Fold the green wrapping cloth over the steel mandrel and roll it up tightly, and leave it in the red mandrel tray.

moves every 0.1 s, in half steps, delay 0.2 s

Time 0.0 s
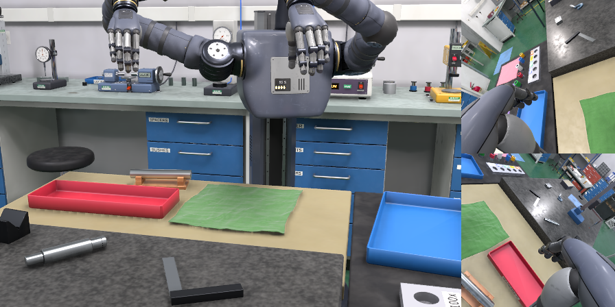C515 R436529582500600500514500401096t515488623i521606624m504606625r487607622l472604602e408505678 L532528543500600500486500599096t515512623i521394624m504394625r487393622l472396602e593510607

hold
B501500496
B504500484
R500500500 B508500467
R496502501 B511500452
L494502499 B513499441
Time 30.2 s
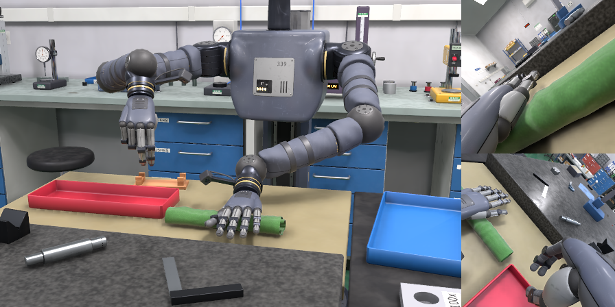C515 R449577537500600500507500400023t515528624i524565625m506566625r490541566l479539559e412543632 L494617498491586451514550585030t557397575i527357597m505347602r482356598l460378585e574566571

L490508463
L495506479
hold
hold
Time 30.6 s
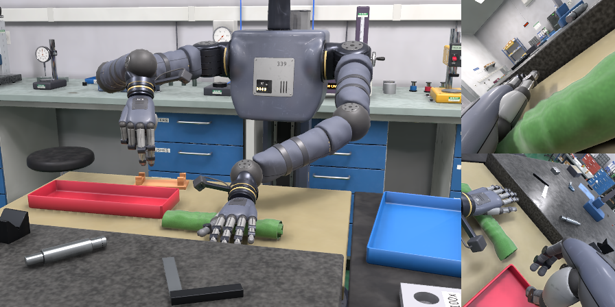C515 R449577536500600500507500400023t515528624i524565625m506566625r490541566l479539559e412543632 L492617489492587451514550586030t556396574i527357597m505347602r482356598l460378585e568565572

hold
hold
R506502495t500495500i500506500m500506500 L500494500
R514504489500504500500t500486500i500514500m500514500 L500482500
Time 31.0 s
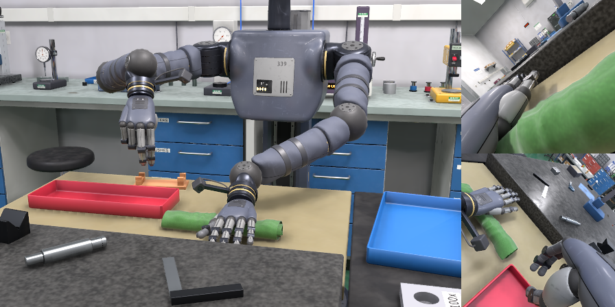C515 R449577536500600500507500400023t515528624i524565625m506566625r490541566l479539559e412543632 L492617489492586450514550585030t556397574i527357597m505347602r482356598l460378585e567565572

R525506479500508500500t500484500i500517500m500516500 L502460499t499499500
R533508473500510500500 L507442500500498500500t500499500
R542510466500512500500e533494461 L527432500503498500500e545460479
R550512460500514500500 L553436501504498499500t501500500
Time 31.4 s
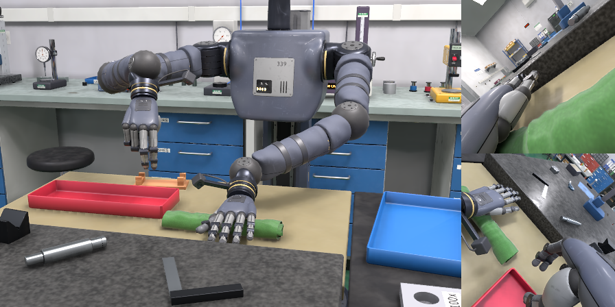C515 R453578533500600500503500400052t515514624i524581626m506581625r490541566l479539559e416543627 L492612489492586450514551585030t556396574i527357597m505347602r482356598l460378585e570562570

R555510457498514501500 L579450499507496500500
R557514456498514501500 L594468500510496500500
R555514457500516500500 L600478498512496499500t499500500e592476497
R555514457500516500500 L599478499510496497500e590476503
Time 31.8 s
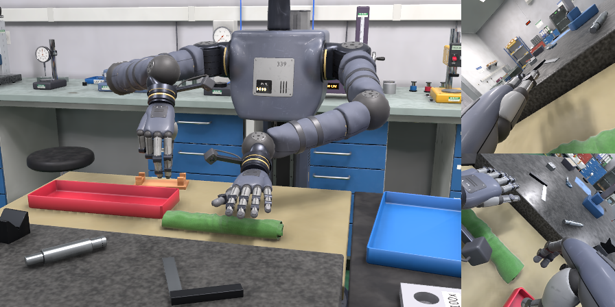C515 R463580525500600500493500400057t515511624i524583625m506583625r490541566l479539559e426543617 L505600489493588453512547587030t557397574i527357597m505347602r482356598l460378585e587556567

R555514460498514501500 L597476500510496497500t498499500e582476506
R557518463498514501500 L598478502512496499500e580474510
R558524467500514500500 L600478501510496500500e578474514
R557526473500512500500 L597478500509496498500t499500500
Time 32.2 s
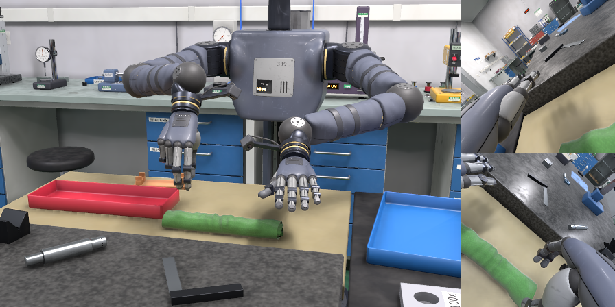C515 R475584516500600500482500402058t515511624i524583625m506583625r490541566l479539559e440543608 L526595489495592460510540591030t556396574i527357597m505347602r482356598l460378585e606550568

R549526481498508501500 L593480501509496498500
R539524489497506500500 L583480501509496498500
R527518493499506498500 L563484501507496500500t501500500
R518512494 L540490500504498499500
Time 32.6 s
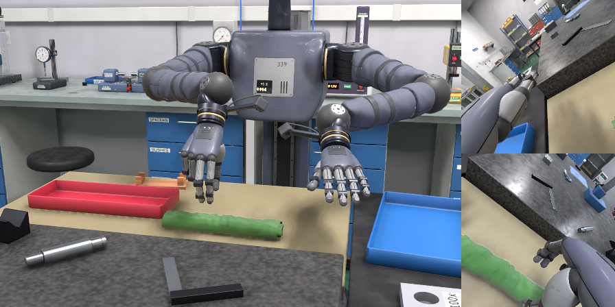C515 R487589510500600500474500403058t515511624i524583625m506583625r490541566l479539559e451545603 L547591490497594466507534594029t555396574i527357597m505347602r482356598l460378585e621546573

R509506496 L520496500
hold
R498498501 Lt501500500
hold
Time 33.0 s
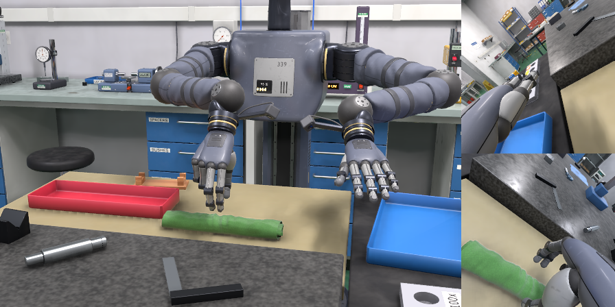C515 R491592509500600500472500404058t515511624i524583625m506583625r490541566l479539559e455546602 L555589490498595469506531595029t556396574i527357597m505347602r482356598l460378585e624545575

R498502501 Lt499500500
R502514499 Lt497499500
R502530499 Lt496499500
R502546499500498500500 Lt499500500
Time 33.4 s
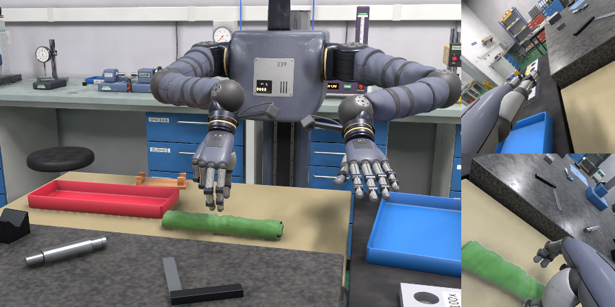C515 R490592509500600500472500404058t515511624i524583625m506583625r490541566l479539559e454546602 L555589490498595469506531595030t557397574i527357597m505347602r482356598l460378585e624545575

R500552500e504520502
R500548500
R500536500
R500520500
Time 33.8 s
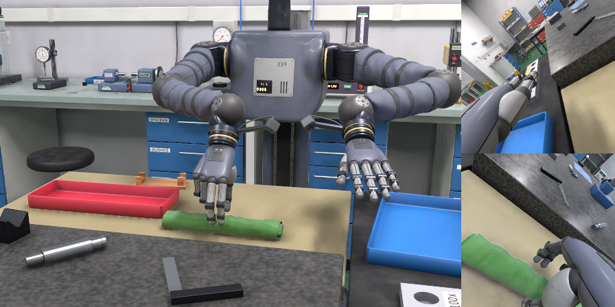C515 R490601509500600500473500404058t515511624i524583625m506583625r490541566l479539559e456551603 L555589490498595469506531595029t555396574i527357597m505347602r482356598l460378585e624545575

hold
hold
hold
hold
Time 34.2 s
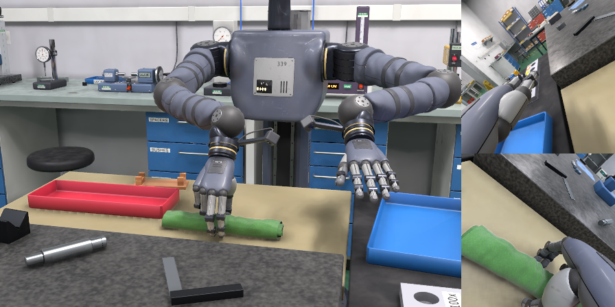C515 R490605509500600500473500404058t515511624i524583625m506583625r490541566l479539559e456552603 L555589490498595469506531595029t555396574i527357597m505347602r482356598l460378585e624545575

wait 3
Rt500507500i500495500m500495500
hold
Ri500495500m500495500
Rt500504500i500495500m500495500
Rt500503500i500495500m500495500
Rt500503500i500495500m500495500
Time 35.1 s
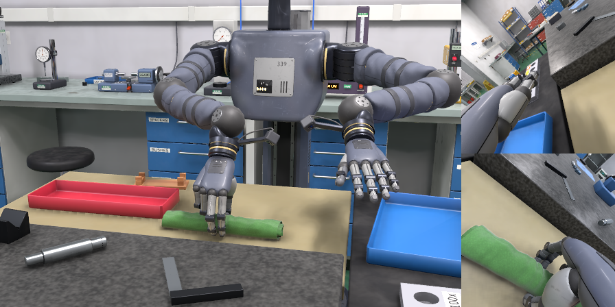C515 R490605509500600500473500404046t515517624i524578625m506578625r490541566l479539559e456552603 L555589490498595469506531595029t555396574i527357597m505347602r482356598l460378585e624545575

Rt500503500i500495500m500496500
Rt500503500i500495500m500496500
Rt500504500i500495500m500496500
Rt500504500i500494500m500496500
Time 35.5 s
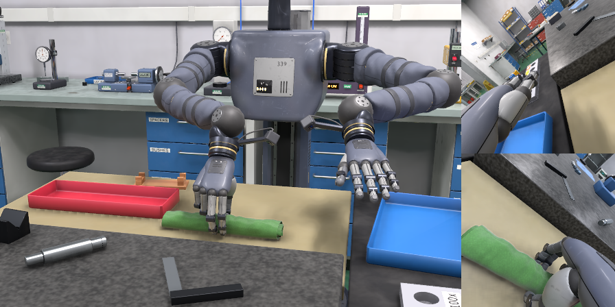C515 R490605509500600500473500404036t515521624i524571625m506572625r490541566l479539559e456552603 L555589490498595469506531595029t555396574i527357597m505347602r482356598l460378585e624545575

Rt500504500i500494500m500496500
Rt500504500i500494500m500495500
Rt500504500i500493499m500495500
Rt500505500i499492499m500495500
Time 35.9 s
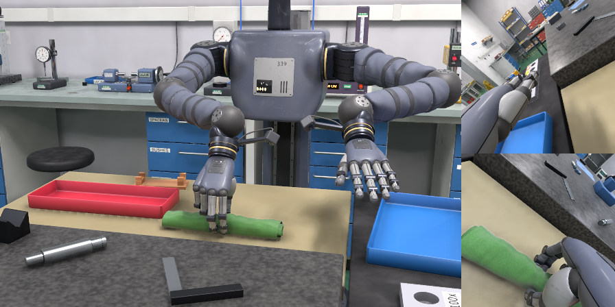C515 R490605509500600500473500404027t515525624i524566626m506567625r490541566l479539559e456552603 L555589490498595469506531595029t555396574i527357597m505347602r482356598l460378585e624545575

Rt500506500i499496499m500494500
Rt500502499i499498499m500494499
Rt500505499i499496499m500498499
Rt501516497i499491498m499493497r500500499l500500499
